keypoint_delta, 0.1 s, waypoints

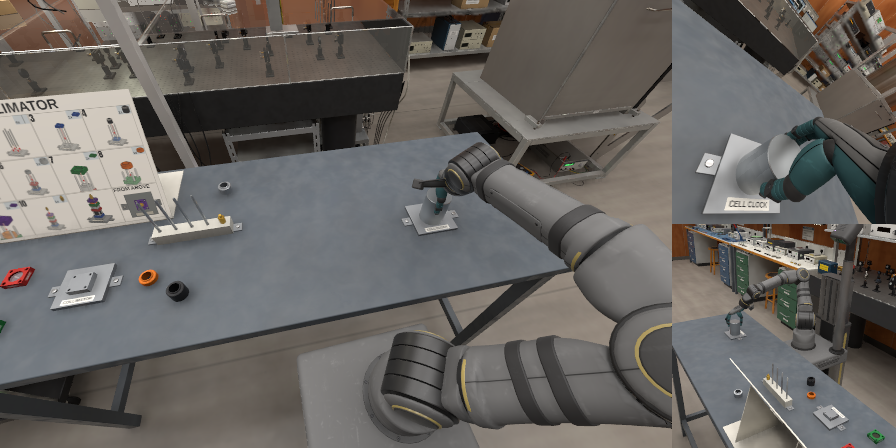R 243 474 457, 1 100 1, 28 -1 96, 51, tips 11 8 104, 20 73 108, 4 71 105. Base. Camera 541, 0 78 63, 100 0 0

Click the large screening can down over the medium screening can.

R500497501502499512494500485t505539489i499488500m501477494 B500500500
